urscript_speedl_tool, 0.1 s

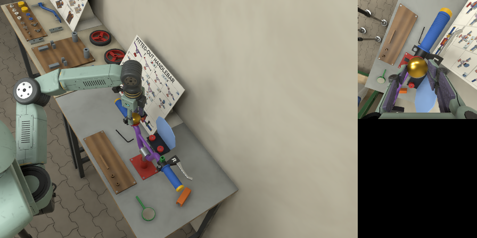R -40 1006 795, 6 100 5, 43 -7 90, 48. Base. Camera 1263, 11 78 62, 99 -14 0

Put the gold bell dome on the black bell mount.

speedl(in_tool([0.001, -0.001, 0.005, 0.00, 0.00, 0.00]), a=5)
rq_move(172)
set_base([0.000, 0.000, 0.00])
